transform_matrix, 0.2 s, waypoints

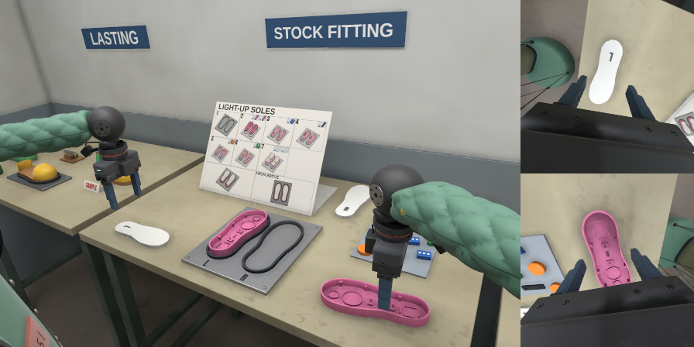R 690 -97 59, 0 0 -100, -90 -44 0, 81. L 417 538 114, 0 0 -100, 92 38 0, 71. Base. Camera 191 -419 574, 52 74 -42, 79 -60 -8
right matrix: 0.439 -0.899 -0.001 0.690 -0.899 -0.439 0.005 -0.097 -0.005 -0.001 -1.000 0.059; gripper: 0.081
left matrix: -0.384 0.923 -0.001 0.417 0.923 0.384 0.000 0.538 0.000 -0.001 -1.000 0.114; gripper: 0.071
base: 0.000 0.000 0.000

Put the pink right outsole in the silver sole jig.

right matrix: 0.442 -0.897 0.001 0.691 -0.897 -0.442 0.006 -0.096 -0.005 -0.003 -1.000 0.040
left matrix: -0.387 0.922 0.000 0.418 0.922 0.387 0.000 0.537 0.000 0.000 -1.000 0.114
